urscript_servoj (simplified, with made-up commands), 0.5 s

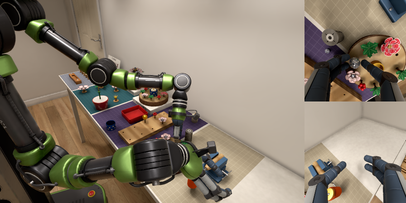R joints 37 4 116 49 -80 69, 571 -465 171, 69 -35 -63, -45 -89 0, 42, tips 0 -30 146, 12 29 147, -12 29 147. L joints -29 47 44 40 -93 88, 605 -156 65, 0 0 -100, -54 -84 0, 26, tips 0 22 146, 12 -21 147, -12 -22 147. Torso joints 607. Base. Camera 301 -690 597, 29 81 -50, 94 -34 -1
right: servoj([0.6466, 0.0639, 2.0217, 0.8475, -1.3968, 1.2077])
right: rq_move(169)
right: set_thumb([0.000, -0.030, 0.146])
right: set_index([0.012, 0.029, 0.147])
right: set_middle([-0.012, 0.029, 0.147])
left: servoj([-0.5125, 0.8229, 0.7652, 0.6978, -1.6193, 1.5379])
left: rq_move(202)
left: set_thumb([0.000, 0.022, 0.146])
left: set_index([0.012, -0.021, 0.147])
left: set_middle([-0.012, -0.022, 0.147])
set_torso([0.607])
set_base([0.000, 0.000, 0.0000])

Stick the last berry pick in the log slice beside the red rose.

right: servoj([0.5307, 0.0441, 2.0841, 0.7611, -1.4289, 1.3556])
right: rq_move(202)
right: set_thumb([0.000, -0.021, 0.145])
right: set_index([0.012, 0.022, 0.147])
right: set_middle([-0.012, 0.022, 0.147])
left: servoj([-0.5068, 0.8038, 0.9280, 0.7072, -1.7269, 1.6276])
left: rq_move(201)
left: set_index([0.012, -0.021, 0.146])
left: set_middle([-0.012, -0.021, 0.147])
set_base([0.000, 0.000, 0.0001])
